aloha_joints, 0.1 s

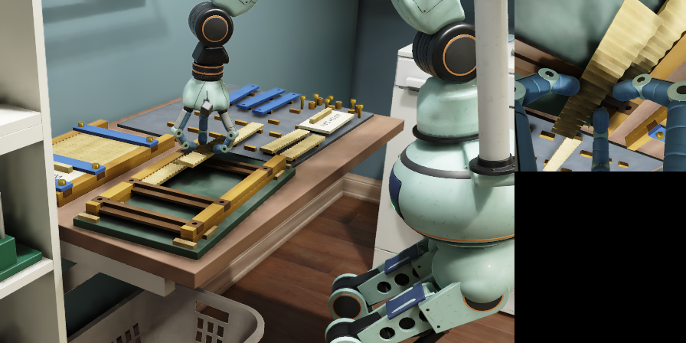R joints -19 23 108 -9 36 43, 434 143 66, 5 -2 -100, 96 -29 6, 35, tips 0 -32 133, 19 12 132, -19 12 132. Torso joints 186. Base. Camera 149 1415 550, 12 -92 -38, -99 -15 4
[-0.324, 0.401, 1.890, -0.164, 0.637, 0.742, 0.25, 0.000, -0.032, 0.133, 0.019, 0.012, 0.132, -0.019, 0.012, 0.132, 0.186, 0.000, 0.000, 0.000]

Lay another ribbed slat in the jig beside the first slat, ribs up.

[-0.404, 0.468, 1.778, -0.181, 0.682, 0.828, 0.22, 0.000, -0.030, 0.133, 0.019, 0.011, 0.131, -0.019, 0.010, 0.131, 0.186, 0.000, 0.000, 0.000]
